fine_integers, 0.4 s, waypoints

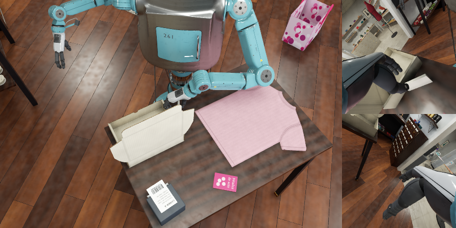R 140 -577 121, 0 0 -100, 100 0 0, 96, tips 15 -12 123, 21 106 124, 4 106 125. L 346 18 108, 0 -1 -100, -27 96 -1, 39, tips 15 -19 125, 21 -73 125, 4 -74 125. Base. Camera 1115 142 1334, -51 -10 -86, -15 99 -2
14004,-57731,12101,-22215,-22212,-2,9600,1502,-1200,12308,2122,10561,12426,404,10631,12533,34556,1775,10789,-4293,31082,-108,3948,1547,-1905,12463,2087,-7317,12544,433,-7388,12543,0,0,0

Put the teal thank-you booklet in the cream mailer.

13996,-57729,12104,-22220,-22209,-4,9600,1500,-1198,12309,2123,10560,12426,403,10630,12534,32962,2363,8711,-1076,31432,-90,3041,1552,-2470,12437,2085,-6869,12529,434,-7070,12543,13,-14,-1
